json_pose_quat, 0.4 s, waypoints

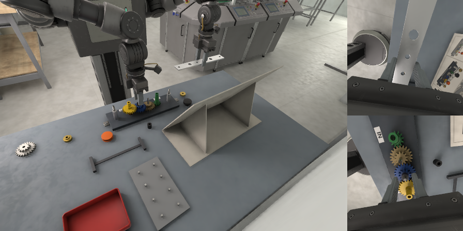R 480 -29 929, 1 0 -100, 100 -1 1, 32. L 427 327 997, 0 0 -100, 100 0 0, 39. Base. Camera 1010 -214 1401, -57 40 -71, 52 85 6
{"right": {"position": [0.480, -0.029, 0.929], "rotation": [0.004, 0.710, 0.705, 0.003], "gripper": 0.032}, "left": {"position": [0.427, 0.327, 0.997], "rotation": [0.001, 0.708, 0.706, 0.001], "gripper": 0.039}, "base": [0.000, 0.000, 0.000]}

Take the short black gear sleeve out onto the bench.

{"right": {"position": [0.480, -0.029, 0.912], "rotation": [0.001, 0.709, 0.705, -0.003]}, "left": {"position": [0.427, 0.327, 0.998], "rotation": [-0.001, 0.707, 0.707, 0.001], "gripper": 0.029}}
